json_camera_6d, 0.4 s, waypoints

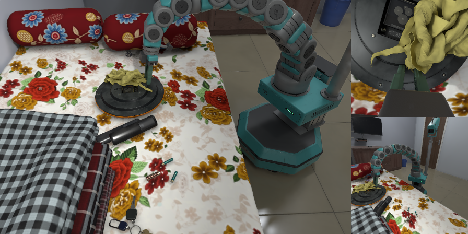R -122 -161 1194, -16 74 65, -36 -65 66, 16. Camera 771, -1 -71 -70
{"arm": {"position": [-0.122, -0.161, 1.194], "rotation": [-0.918, 0.132, -0.374, -0.364, -0.655, 0.662], "gripper": 0.016}}

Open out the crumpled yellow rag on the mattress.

{"arm": {"position": [-0.122, -0.161, 1.193], "rotation": [-0.918, 0.135, -0.372, -0.364, -0.656, 0.661], "gripper": 0.019}}
